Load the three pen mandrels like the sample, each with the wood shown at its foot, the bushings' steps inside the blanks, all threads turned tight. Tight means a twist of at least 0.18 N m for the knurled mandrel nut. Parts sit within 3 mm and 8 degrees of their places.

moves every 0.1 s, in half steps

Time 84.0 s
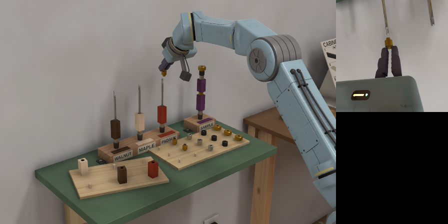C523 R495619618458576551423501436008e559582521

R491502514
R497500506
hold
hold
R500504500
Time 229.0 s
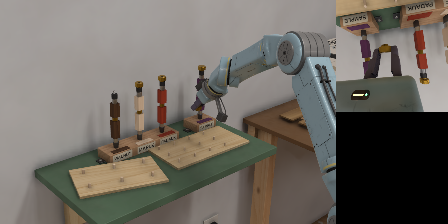C523 R520652619453575547430501428025e576581528

R425458447500488500500
R428458447500490500500
R425458447500490500500
R425456447500488500500
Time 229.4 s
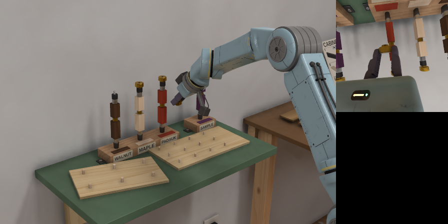C523 R503642607450575543436501423025e569576520

R424456445500488500500
R426456445500490500500
R424456445500488500500
R425458447500488500500
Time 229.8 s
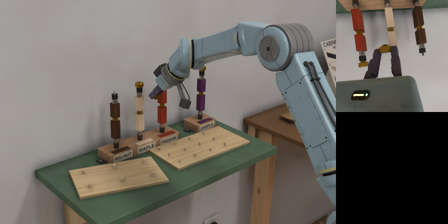C523 R487633595446575538443501418025e562573513

R425456447500488500500
R423456448500490500500
R418462463500490500500
R419474485500492500500
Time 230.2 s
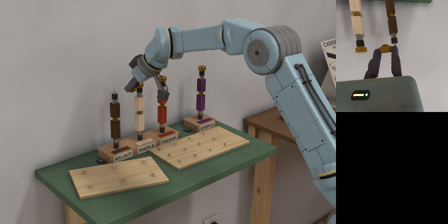C523 R469624585443575534450501413025e553575508

R439490507499494501500
R461500519
R481502520
R491500511
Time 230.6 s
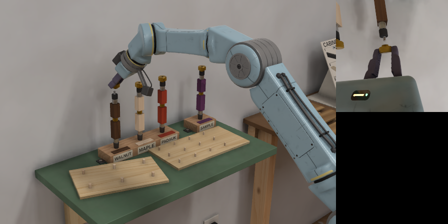C523 R460623587442575531453500412025e546583513

R497498503
hold
hold
R500506500
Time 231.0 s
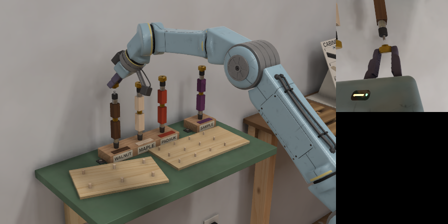C523 R459623588442575532453500412025e545583513

R500510500
R500512500
R501512499
R500512500
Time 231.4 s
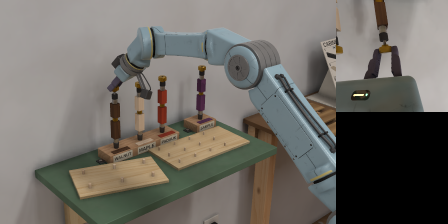C523 R459625588442575532453500412025e545583513

R500510500500502500500
R499508501500514500500
R499504501501528499500
R497502503500534500500
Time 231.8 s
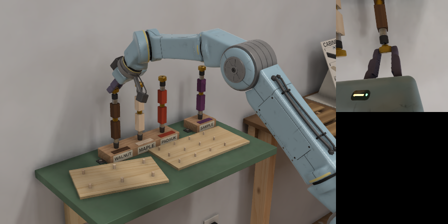C523 R459626588447575540441501419025e543583510

R497502503500534500500
R498498504500534500500
R498494504500530500500
R499494501500518500500
